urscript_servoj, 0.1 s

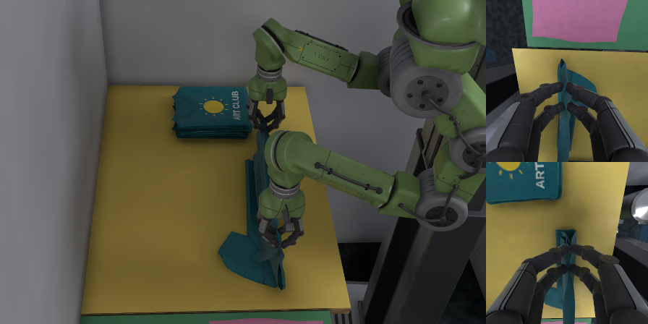R joints 0 -43 45 108 124 142 -61, 303 -199 163, 0 0 -100, -100 -9 0, 0, tips 18 -3 146, 18 12 147, -18 10 147, -18 -6 147. L joints -7 -47 42 114 126 141 -42, 278 171 164, 0 0 -100, 100 9 0, 0, tips 18 3 147, 18 -12 147, -18 -10 147, -18 7 147. Torso joints 829. Base. Camera 406 1102 1293, -3 -71 -70, -100 -1 6
servoj([0.0052, -0.7576, 0.7824, 1.8916, 2.1705, 2.4830, -1.0624]) # right
rq_move(255) # right
set_thumb([0.018, -0.003, 0.146]) # right
set_index([0.018, 0.012, 0.147]) # right
set_middle([-0.018, 0.010, 0.147]) # right
set_ring([-0.018, -0.006, 0.147]) # right
servoj([-0.1302, -0.8130, 0.7297, 1.9893, 2.1915, 2.4590, -0.7350]) # left
rq_move(255) # left
set_thumb([0.018, 0.003, 0.147]) # left
set_index([0.018, -0.012, 0.147]) # left
set_middle([-0.018, -0.010, 0.147]) # left
set_ring([-0.018, 0.007, 0.147]) # left
set_torso([0.829])
set_base([0.000, 0.000, 0.0000])

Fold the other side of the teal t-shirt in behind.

servoj([0.0038, -0.7404, 0.7716, 1.8799, 2.1778, 2.4731, -1.0534]) # right
set_thumb([0.018, 0.028, 0.124]) # right
set_index([0.018, -0.033, 0.115]) # right
set_middle([-0.018, -0.034, 0.113]) # right
set_ring([-0.018, 0.037, 0.112]) # right
servoj([-0.1220, -0.7984, 0.7223, 1.9766, 2.1991, 2.4487, -0.7359]) # left
set_thumb([0.018, -0.029, 0.124]) # left
set_index([0.018, 0.032, 0.115]) # left
set_middle([-0.018, 0.035, 0.113]) # left
set_ring([-0.018, -0.036, 0.113]) # left
